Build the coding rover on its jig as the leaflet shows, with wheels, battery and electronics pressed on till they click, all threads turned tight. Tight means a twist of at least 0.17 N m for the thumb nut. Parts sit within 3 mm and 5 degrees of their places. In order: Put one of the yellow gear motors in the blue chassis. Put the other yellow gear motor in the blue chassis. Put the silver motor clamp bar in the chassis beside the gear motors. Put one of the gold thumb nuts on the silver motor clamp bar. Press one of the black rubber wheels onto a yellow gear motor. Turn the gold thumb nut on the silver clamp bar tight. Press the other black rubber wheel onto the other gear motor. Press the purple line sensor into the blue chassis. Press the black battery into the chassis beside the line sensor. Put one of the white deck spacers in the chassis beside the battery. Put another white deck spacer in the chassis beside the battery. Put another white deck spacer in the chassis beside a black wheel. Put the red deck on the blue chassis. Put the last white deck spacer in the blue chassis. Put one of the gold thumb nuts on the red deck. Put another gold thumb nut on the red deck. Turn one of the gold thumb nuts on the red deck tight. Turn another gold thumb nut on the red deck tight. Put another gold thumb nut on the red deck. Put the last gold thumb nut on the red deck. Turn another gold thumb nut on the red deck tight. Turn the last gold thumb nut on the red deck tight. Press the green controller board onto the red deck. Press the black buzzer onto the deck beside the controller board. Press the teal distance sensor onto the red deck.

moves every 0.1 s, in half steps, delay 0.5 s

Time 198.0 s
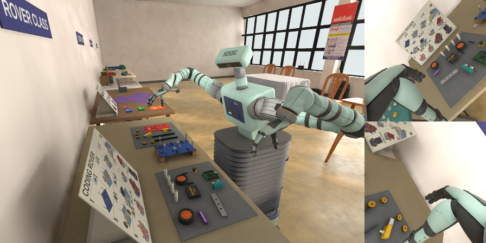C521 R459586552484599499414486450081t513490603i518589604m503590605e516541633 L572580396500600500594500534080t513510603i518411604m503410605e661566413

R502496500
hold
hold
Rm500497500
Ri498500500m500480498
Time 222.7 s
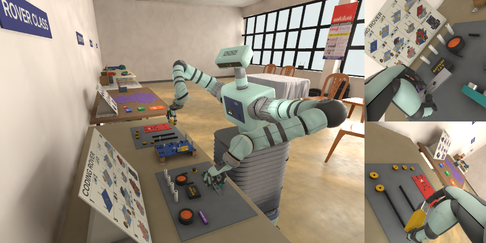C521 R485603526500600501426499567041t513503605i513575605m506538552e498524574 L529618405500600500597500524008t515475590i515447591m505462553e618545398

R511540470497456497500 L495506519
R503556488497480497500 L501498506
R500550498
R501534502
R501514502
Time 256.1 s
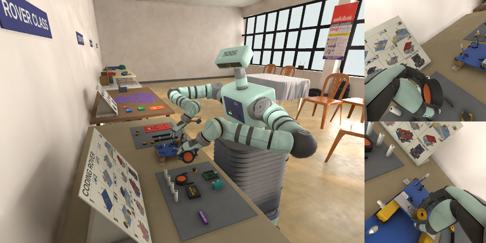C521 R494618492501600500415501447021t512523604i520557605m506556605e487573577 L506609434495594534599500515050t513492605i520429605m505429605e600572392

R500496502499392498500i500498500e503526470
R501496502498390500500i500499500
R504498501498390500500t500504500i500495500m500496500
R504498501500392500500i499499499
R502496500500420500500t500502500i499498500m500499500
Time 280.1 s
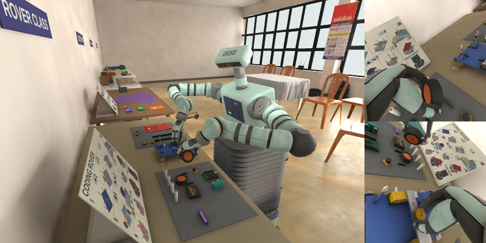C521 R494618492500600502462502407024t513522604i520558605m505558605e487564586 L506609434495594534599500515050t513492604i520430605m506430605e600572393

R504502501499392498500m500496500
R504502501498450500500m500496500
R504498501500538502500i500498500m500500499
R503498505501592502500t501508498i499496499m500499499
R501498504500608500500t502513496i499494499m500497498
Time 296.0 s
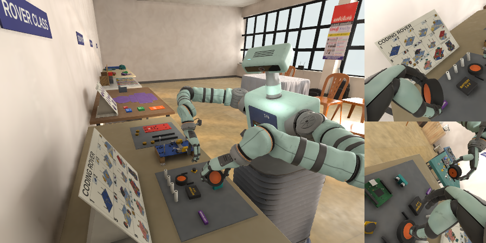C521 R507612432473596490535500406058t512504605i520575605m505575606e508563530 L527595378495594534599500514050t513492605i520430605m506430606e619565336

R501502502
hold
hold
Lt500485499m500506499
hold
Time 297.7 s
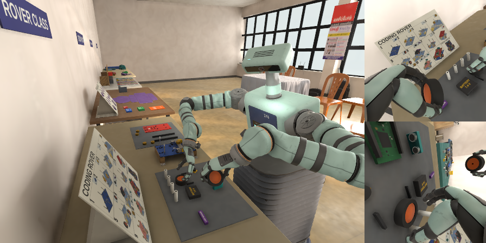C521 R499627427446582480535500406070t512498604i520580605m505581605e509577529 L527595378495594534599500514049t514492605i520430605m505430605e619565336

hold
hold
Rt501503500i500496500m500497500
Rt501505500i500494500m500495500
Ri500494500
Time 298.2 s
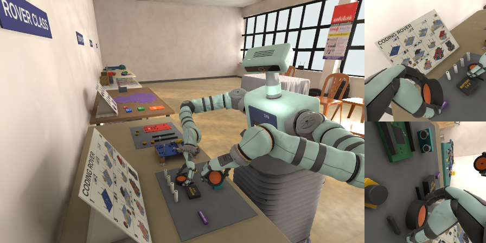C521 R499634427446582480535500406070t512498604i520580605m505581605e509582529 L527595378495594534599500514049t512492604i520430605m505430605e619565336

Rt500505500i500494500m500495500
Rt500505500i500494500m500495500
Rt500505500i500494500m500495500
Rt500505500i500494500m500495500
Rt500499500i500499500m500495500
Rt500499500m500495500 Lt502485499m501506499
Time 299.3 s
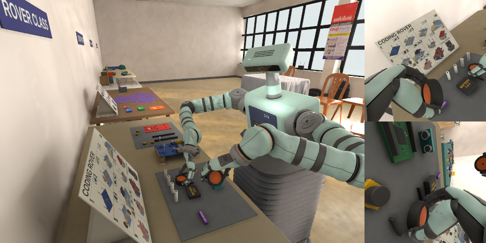C521 R499634427446582480535500406053t513504604i520570605m505570606e509582529 L527595378495594534599500514049t512492604i520430605m505430605e619565336

R501474502
R503454503
R501434502t501522497
R502422500
R502418500
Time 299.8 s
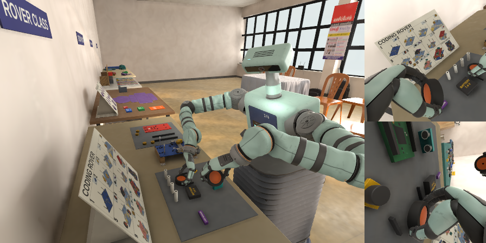C521 R499633427446582480535500406050t513508604i520569605m505570605e509581529 L527595378495594534599500514049t513492605i520430605m506430605e619565336

R501416502
R501416502
R501422502
R501430502
R501446502
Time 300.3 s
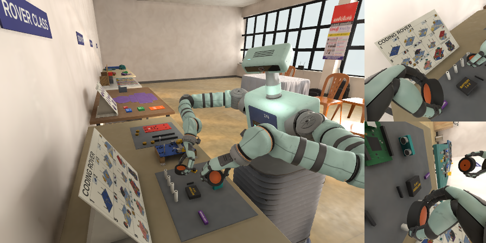C521 R499616427446582480535500406049t512508604i520569605m505569605e508569530 L527595378495594534599500514049t513492605i520430605m506430605e619565336

R501466502
R501484502
hold
hold
B500497500
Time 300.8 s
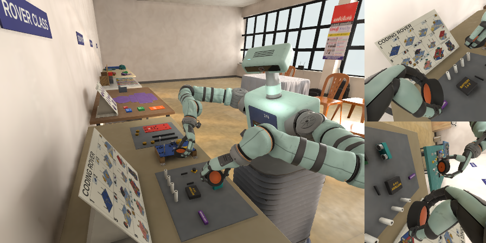C521 R499596427446582480535500406049t512508604i520569605m505569605e508556530 L527595378495594534599500514049t513492605i520430605m506430605e619565336

R501496502 B500488500
B500475500
B500463500
B500453501
Rt502522497 B500445501
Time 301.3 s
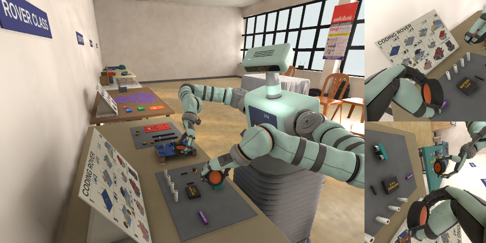C521 R499595427446582480535500406049t512508604i520569605m505569605e508555531 L527595378495594534599500514049t513492605i520430605m506430605e619565337

B499440500
B499439500
B500440500
B500444500
B500451500
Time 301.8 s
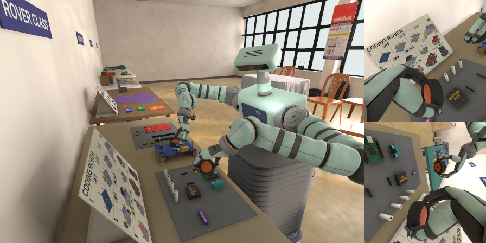C521 R492595448446582480535500406049t512508604i520569605m505569605e501555552 L519595399495594534599500514049t513492605i520430605m506430605e612565357

B500461500
B500472500
B500484500
hold
hold
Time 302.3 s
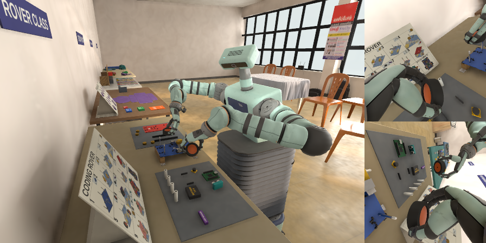C521 R481595479446582479536500407049t513508604i520569605m505569605e490555581 L508595430495594533599500514049t513492605i520430605m506430605e602565387

hold
hold
hold
R503488511502510490500 L503494523510496502500
R506482516505522479500t503535492i498482497m499484496 L506500545522492503500t502473495i499514498m499512498
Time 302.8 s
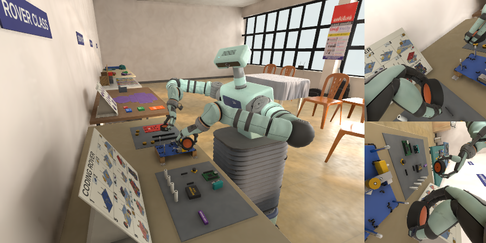C521 R479595485446582479536500407049t513508604i520569605m505569605e488555588 L506595436495594534599500514049t513492605i520430605m506430605e599565395

R510484525509538463500t505547483i498475494m499477493 L508528576539486508500t504458487i498522496m499519495
R509490537509554447500t505548482i498474494 L509560605554482513500t505453482i498526494m499523493
R510494544503564437500t505548481i498473493m500476492 L511580614558482514500t505452481i498527494m500524493e501624513
R512496550496568431500m500475492 L511590608556484516500
R511496554486570431500 L508586576538488513500i497527493
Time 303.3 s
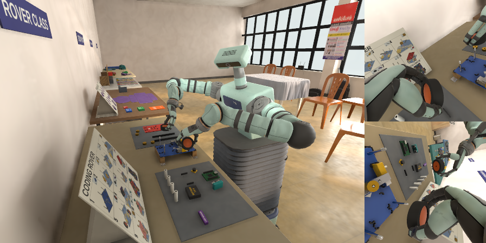C521 R479593487452586485528499404049t513508604i520569605m505569605e488552588 L506595441493591541598500518049t513492605i520430605m505430605e599566394

R513498555477570435500 L507578541519492507500
R515510557468568439500 L504558517508496502500
R514526559460568443500 L502536507
R514548559455568450500 L501516502
R517568556451566457500
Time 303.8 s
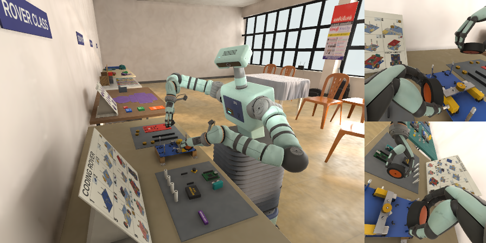C521 R484593499507600497467499406048t513509605i521569605m505569605e491547597 L508616468474560575595500532047t513490605i521430605m506431605e602598400

R522580546454554468500
R520584536462542478500
R511580523474528488500
R505574512489512495500
R503556503498504500500
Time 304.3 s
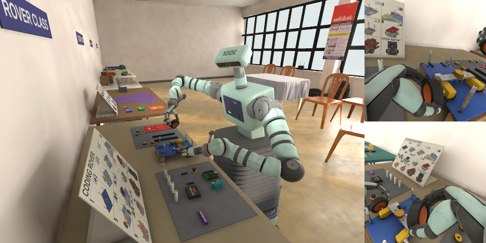C521 R489603513535575444416500446048t513509605i521569605m505569605e501558624 L508625471472557577594499534047t513491605i520430605m505431605e605607404

R502536500500502500500
R502516500
hold
hold
R501498496496500499500 L501500502503500503500
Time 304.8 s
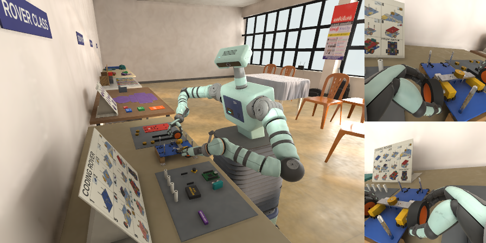C521 R491623518528558423406500466048t513509605i521569605m505569605e509583632 L508625471473558577594499534047t513491605i520430605m505431605e604607404

R502500492494498499500 L501500502507500506500
R504500493492498498500 L501500502509500506500
R504498493492498500500 L501500504509500506500
R504498493 L501498506
R504498493498500500500 L501496506
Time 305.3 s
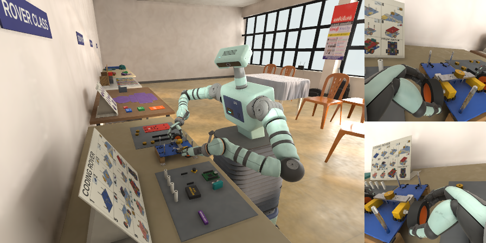C521 R491625518528557422406500466048t513509605i521569605m505569605e509586631 L508625471472557578594500534047t513491605i520430605m505431605e605607405

R503496495 L501498506
R503496495 L498498508
R506496493 L498496508
R505498495 L501496506
L501498504
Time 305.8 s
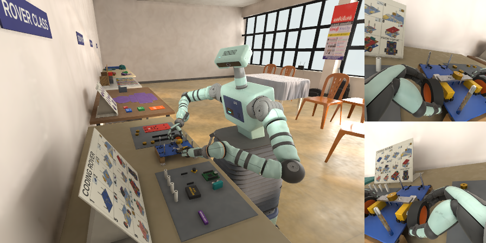C521 R492626515530553420406499465048t513509605i521569605m505569605e510590631 L508626472470551580594502534047t513491605i520430605m505431605e606610406

R502498499
hold
hold
hold
hold
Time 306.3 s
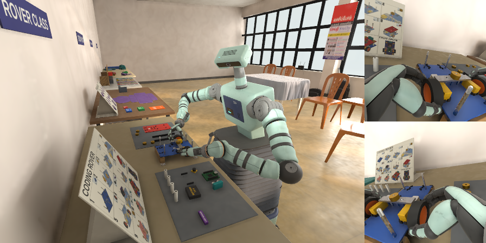C521 R492625514530552420406499465048t513509605i521569605m505569605e509591630 L507626474470551580594502534047t513491605i520430605m505431605e605612407

R503498497 L501496504
R504498493 L500496508
R506498491e490500489 L498496508
R506498491e490500489 L498498508500502500500
R506498491 L498498510
R507498487 L497498514
R508498485 L498498516
R508500483 L497498520
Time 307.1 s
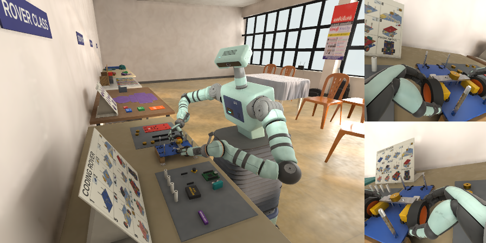C521 R493625513530552420406499465048t513509605i521569605m505569605e508591628 L507626475470551580594502534047t513491605i519430605m505431605e604613408

R511500482 L495498521
R511500480 L495498521
L497500520t508451481i499525495
hold
hold
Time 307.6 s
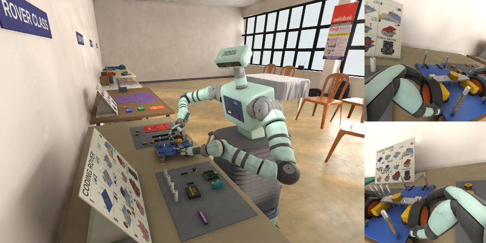C521 R493625512529553420406500466048t511508604i520568605m505568605e508591628 L506626475470552580594502534047t510491604i519431605m505431605e603613408

R506498493t503527495i499487498m500488497 L500498510t504473495i500513499m500512498
R502496500500500500500t501500500i500500501m500499500 L501496502500500502500t501500500i499500500m500501500
R502496500t500499500i500501500m500501500 L501494502t500501500i499499500m500499500
R502494500t500499500i500502500m500501500 Lt500501500i499499500m500499500
Rt500499500i500502500m500502500 L501494502t500501500i500498500m500498500
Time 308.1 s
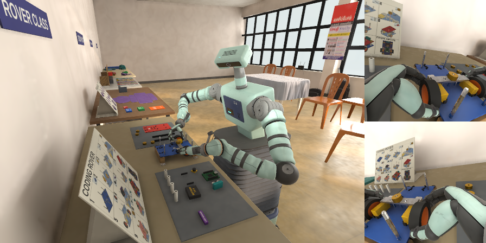C521 R493625511529553420406500466048t510508604i520567605m504568604e507591627 L506625476470552580594501534047t508491604i519431605m505431605e603614409

R502492500t500499500i500503500m500502500 L502492500t500501500i500497500m500498500
R500488508t502493499i500508500m500509500 L506488493t502508499i501492500m500491500
R496486516t502492500i500512501m501513501 L507486487t504511499i501488500m501487500
R496484517t502495500i500509500m501510500 L508484485t504507500i501492500m501490500
R496484516t502499501i499503500m501503501 L508484485t503501500i501497500m501496500
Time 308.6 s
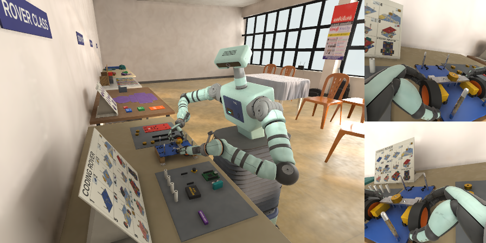C521 R492625512529553420406500466053t510504604i520569605m504570604e507591628 L506625476470552580594502534053t508495604i518429605m504429605e603614409

R500478510m500498500 L504478491t501498501i501502500m500502500
R501472502t501502500 L501468494t501494501i501504500m500503500
R504468493 L503452488496500499500t500490500i500509500m500508500
R508470483t500501500 L505446472491500496500t500487500i500513500m500512500
R512488474498498500500 L509458436481500493500t500488500i500513500m500512500
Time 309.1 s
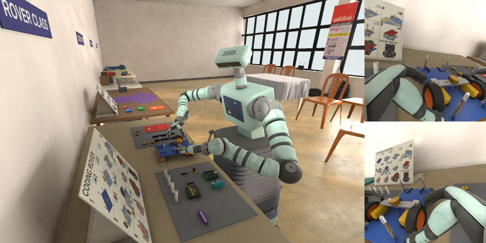C521 R491621515529553420406500466072t512497604i520580605m505582605e508586630 L507622472470552580594502534073t512504604i519419605m505417605e605609406

R516506469 L514476402472500489500t500488500i500513500m500512500
R511506480 L514486382466500486500t500489500i500507500m500512500
R505500495 L515492372463500485500i500504500m500505500
R502498500 L515492370460500486500t500498500i500503500m500505500
L515494370460500486500t500502500i500500501m500501500
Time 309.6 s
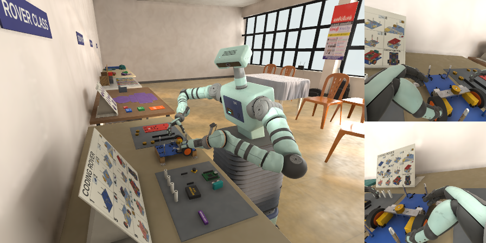C521 R493616512529553420406500465069t513499604i520580605m505580605e506584628 L508611464471559575594502534048t513491604i520432605m505429605e605594399

L515496370461500484500t500497499i500502500m500504499
L517498372461500484500t500499500m500502500
L517514370460500486500t500496499i500503499
L515534372458500486500t501492499i500505499m500504499
L516556376461500484500t500499500i500501500m500501500
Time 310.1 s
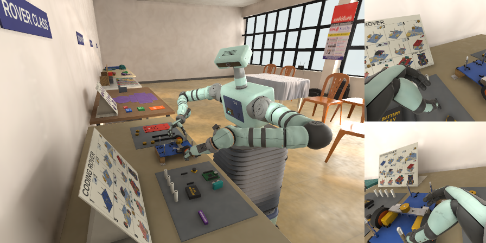C521 R494617509530552420406500465069t513499604i520580605m505580605e505587626 L512610428481585550594502534030t513482604i520440605m505440605e614562395

L513570386465500485500t500495499i500502500m500503499
L511558414472500489500t499504501i500498501m500498501
L508540449479500493500
L505518479t500504501
L503504497
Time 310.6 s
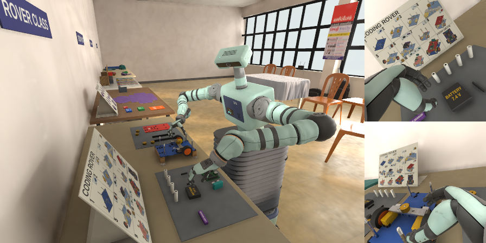C521 R494617509530552420406500465068t513499604i520580605m505580605e505587626 L516618390494599516594501533020t513476604i520444605m505444605e614561395

hold
hold
hold
hold
Rm500499500
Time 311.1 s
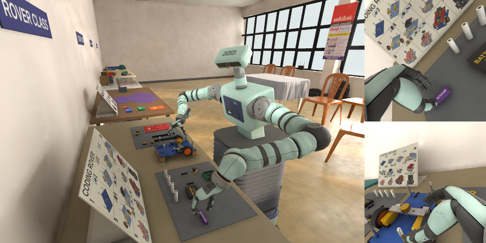C521 R494617509530552420406500465068t513499604i520580605m505580605e505587626 L518627376499600501595500533025t513480604i520442606m505442605e612568395

Rt500498500i498503500m500488498
Rt500494500i496506500m499467485
Rt500492499i494508499m500462469
Rt500493499m500470464
Ri497503499m501487474
hold
Rm500498494
Rm500500496
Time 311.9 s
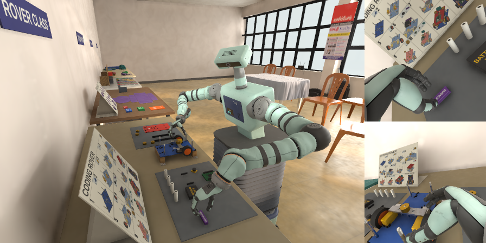C521 R494617509530552420406500465064t513495605i517585605m504558598e505587626 L518628376500600500595500533025t513480604i520442606m505442605e612568395

R498498510501496502500t500505501i499495501 L501500502500498500500
R488498522505486503500t500509500i499490499 L503506503498496500500
R482498533507480504500t500511495i500488494 L503510503
R481496536509480504500t500507496i500493495 L503510503
R481496536509478504500t500504494i500496494 L502510500
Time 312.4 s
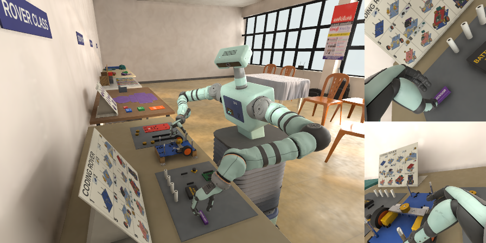C521 R494617509530552420406500465060t513490603i513589604m505536565e505587626 L518628376500600500595500533025t513480604i520442606m505442605e612568395

R481496536509478504500t500503497i500500499 L502510500
R479496534507480504500t500505499i500495499m500500499 L502510500
R477496536507478506500t500501498i500500499 L502510500
R470494548510472511500t500504499i500496499e489386444 L501508502
R465494559514466512500t501508499i501493499m500500497e496416456 L501506502
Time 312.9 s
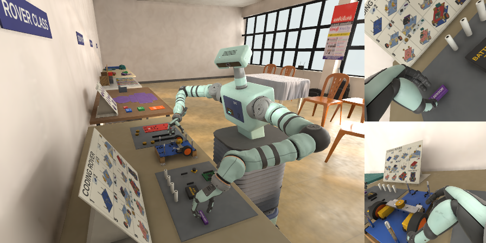C521 R490617516539558429413499451043t513501601i513576600m505537563e504569629 L518630376500600500594500534025t513480604i520442606m505442605e611570395

R468496564516462512500t500499499i500501499m500499500e496448464 L503504503t500498500i500502500m500502500
R461498577515454516500e496478481 Lt500495500i500506500m500505500
R449498592516442520500m500500502e495504495 L502498500
R444500604517436525500e488528499 Lt500495500i500506500m500506500
R443500606514436526500i500501500e484538498 L501498502t500496500i500507499m500506500
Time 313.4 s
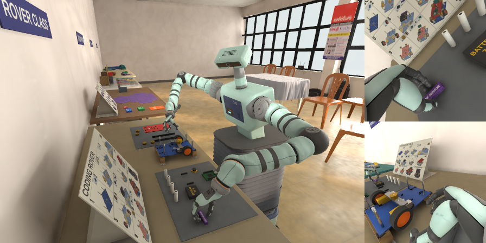C521 R483616528550566443426497432037t513506597i513572598m505537562e502542620 L518634376500600500594500534025t513480604i520442606m505442605e611572395

R443506608512436528500e478538488 Lt500496500i500508499m500506500
R443516608507436529500 Lt500496500i500507500m500506500
R446532602504438528500 Lt500497499i500502499m500502499
R452550597500440527500 Lt501490497i499503498m500504497
R463550575499452520500 L504490501t502485495i498505497m500506496
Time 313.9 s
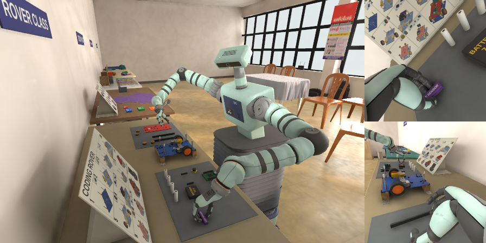C521 R469616553555581480469497405039t513504597i513574597m505537562e501543619 L518635376500600500594500534015t513475604i520447606m505448606e611572395

R477536550499468514500 L502476500t502484495i498506498
R489522526500482508500 L498454510i498508498m499507497
L492430523
L479416551i499508497
L464412582
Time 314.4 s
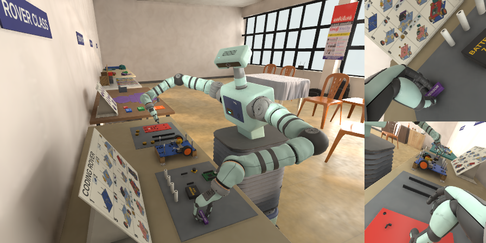C521 R454624582535593508525499403039t513504597i513574597m505537563e494555612 L518635377500600500594500534010t513474605i520451605m505451605e611571395

L453418602
L447432615
L446454619
L444474618
R504496501 L444488618
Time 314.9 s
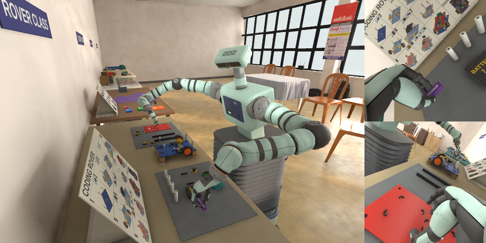C521 R451628587529595511536500407039t513504597i513574597m505537563e493558610 L514618385500600499594500534009t513473604i520451606m505451605e609565395

L446496619
L448498619
L446496619502500500500
L446496619
L446496619
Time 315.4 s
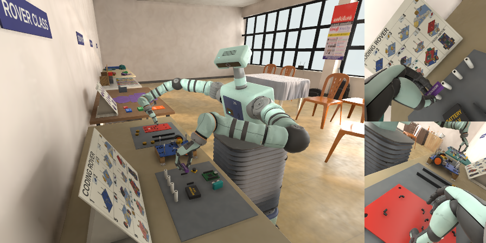C521 R451629587529595511536500407039t513504597i513574597m505537563e493558610 L499606417500600499594500534009t513473604i520451605m505451605e587572396

L447498617
L447498617t501485495
L451496607
L459498593
L474510566
